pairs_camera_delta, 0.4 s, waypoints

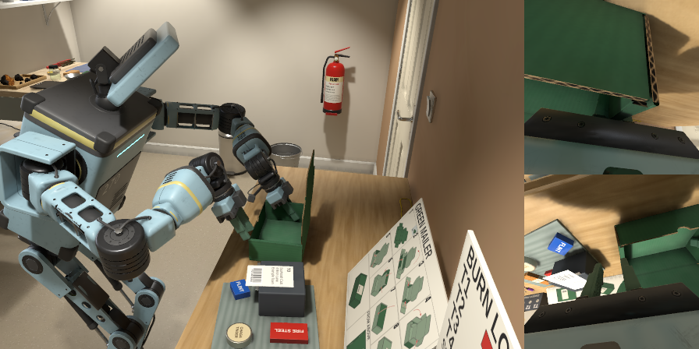R -41 154 1134, 49 82 30, 20 -44 87, 32. L 110 134 1373, 58 78 24, 21 -42 88, 9. Base. Camera 1605, 0 -89 -45

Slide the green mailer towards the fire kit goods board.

R: position x=-2 y=+15 z=-29 rotation rx=+0.3 ry=-1.5 rz=+1.4 grip=+40 | L: position x=-25 y=-2 z=+4 rotation rx=-0.2 ry=+0.0 rz=+0.0 grip=-9 | base forward=+0 left=+0 turn_left=+0.0
